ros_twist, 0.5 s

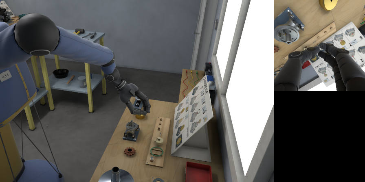R 866 13 135, 65 3 -76, 50 74 45, 0, tips 0 -10 177, 15 8 178, -15 6 177. Base. Camera 943 -959 810, -11 86 -50, 99 14 2

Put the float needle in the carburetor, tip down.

twist: {linear: {x: -0.125, y: -0.080, z: -0.024}, angular: {x: 0.00, y: 0.00, z: 0.00}}
gripper: {position: 0.000}
thumb: {thumb_x: 0.000, thumb_y: 0.000, thumb_z: 0.000}
index: {index_x: 0.000, index_y: 0.000, index_z: 0.000}
middle: {middle_x: 0.000, middle_y: 0.000, middle_z: 0.000}
cmd_vel: {linear: {x: 0.000, y: 0.000}, angular: {z: 0.000}}
